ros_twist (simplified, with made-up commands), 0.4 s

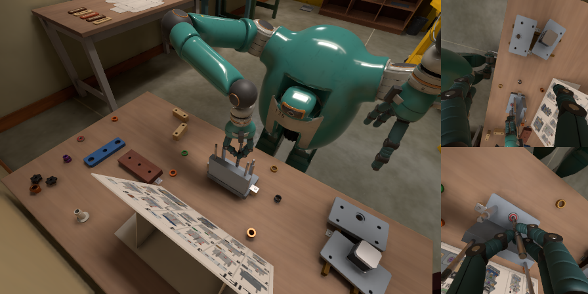R 391 -81 132, -5 5 -100, -57 82 6, 0, tips 0 -8 145, 12 10 147, -12 3 146. L 319 224 333, 1 0 -100, 98 22 0, 126, tips 0 75 145, 12 -74 147, -12 -74 147. Base. Camera 816 104 682, -56 -34 -75, -57 82 6

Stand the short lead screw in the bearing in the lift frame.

right_twist: {linear: {x: -0.002, y: 0.000, z: -0.015}, angular: {x: 0.00, y: 0.00, z: 0.00}}
right_gripper: {position: 0.000}
right_thumb: {thumb_x: 0.000, thumb_y: 0.000, thumb_z: 0.000}
right_index: {index_x: 0.000, index_y: 0.000, index_z: 0.000}
right_middle: {middle_x: 0.000, middle_y: 0.000, middle_z: 0.000}
left_twist: {linear: {x: 0.000, y: 0.000, z: 0.000}, angular: {x: 0.00, y: 0.00, z: 0.00}}
left_gripper: {position: 0.126}
left_thumb: {thumb_x: 0.000, thumb_y: 0.000, thumb_z: 0.000}
left_index: {index_x: 0.000, index_y: 0.000, index_z: 0.000}
left_middle: {middle_x: 0.000, middle_y: 0.000, middle_z: 0.000}
cmd_vel: {linear: {x: 0.000, y: 0.000}, angular: {z: 0.000}}
